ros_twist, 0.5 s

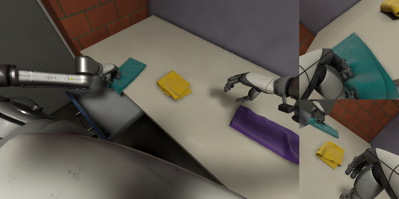R 533 -194 987, 9 12 -99, 57 81 15, 45, tips 14 20 134, 25 81 135, 6 81 135, -12 82 131. L 509 416 840, 3 0 -100, -99 14 -3, 33, tips 15 -27 134, 25 -75 135, 7 -77 135, -11 -71 131. Base. Head 22 58. Camera 118 26 1430, 49 20 -85, 37 -93 0

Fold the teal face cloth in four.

right_twist: {linear: {x: 0.000, y: 0.000, z: 0.000}, angular: {x: 0.00, y: 0.00, z: 0.00}}
right_gripper: {position: 0.045}
right_thumb: {thumb_x: 0.000, thumb_y: 0.000, thumb_z: 0.000}
right_index: {index_x: 0.000, index_y: 0.000, index_z: 0.000}
right_middle: {middle_x: 0.000, middle_y: 0.000, middle_z: 0.000}
right_ring: {ring_x: 0.000, ring_y: 0.000, ring_z: 0.000}
left_twist: {linear: {x: 0.007, y: 0.084, z: 0.000}, angular: {x: -0.01, y: 0.01, z: -0.36}}
left_gripper: {position: 0.036}
left_thumb: {thumb_x: -0.001, thumb_y: 0.007, thumb_z: 0.002}
left_index: {index_x: 0.000, index_y: -0.005, index_z: 0.000}
left_middle: {middle_x: 0.000, middle_y: 0.000, middle_z: 0.000}
left_ring: {ring_x: 0.000, ring_y: -0.013, ring_z: 0.000}
cmd_vel: {linear: {x: 0.000, y: 0.000}, angular: {z: 0.000}}
head: {pan: 0.00, tilt: 0.00}
